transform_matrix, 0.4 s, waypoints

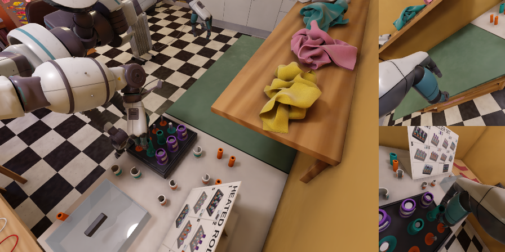R 595 -229 131, 1 -1 -100, 50 -86 1, 12, tips 22 35 153, 24 79 155, 9 56 78. L 490 447 240, 0 0 -100, -100 0 0, 34, tips 21 -21 153, 21 -95 155, 9 -54 93. Base. Camera 960 -480 722, -33 53 -78, 87 50 -3
right matrix: 0.863 0.505 0.008 0.595 0.505 -0.863 -0.006 -0.229 0.004 0.009 -1.000 0.131; gripper: 0.012; thumb: 0.022 0.035 0.153; index: 0.024 0.079 0.155; middle: 0.009 0.056 0.078
left matrix: -0.002 -1.000 -0.004 0.490 -1.000 0.002 0.004 0.447 -0.004 0.004 -1.000 0.240; gripper: 0.034; thumb: 0.021 -0.021 0.153; index: 0.021 -0.095 0.155; middle: 0.009 -0.054 0.093
base: 0.000 0.000 0.000

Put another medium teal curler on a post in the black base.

right matrix: 0.863 0.505 0.010 0.596 0.505 -0.863 -0.005 -0.229 0.006 0.009 -1.000 0.104; gripper: 0.000; thumb: 0.023 0.047 0.150; index: 0.025 0.068 0.152
left gripper: 0.033; thumb: 0.021 -0.020 0.153; index: 0.021 -0.096 0.155; middle: 0.009 -0.055 0.092
